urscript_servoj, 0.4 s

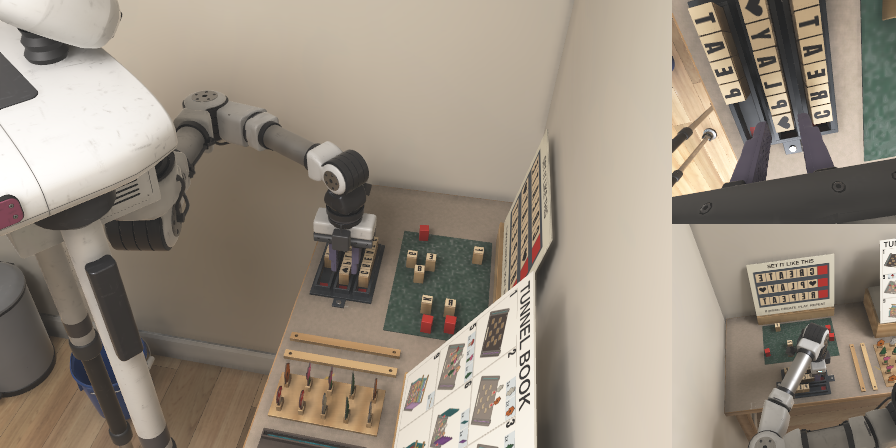R joints -49 85 89 134 93 94 57, 572 -106 53, 0 0 -100, 63 -78 0, 29. Torso joints 622. Base. Camera -41 -838 966, 48 59 -65, 78 -63 0
servoj([-0.8577, 1.4840, 1.5505, 2.3338, 1.6211, 1.6455, 0.9900])
rq_move(188)
set_torso([0.622])
set_base([0.000, 0.000, 0.0000])

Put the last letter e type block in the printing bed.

servoj([-0.7675, 1.5097, 1.5071, 2.1890, 1.5849, 1.6569, 0.6500])
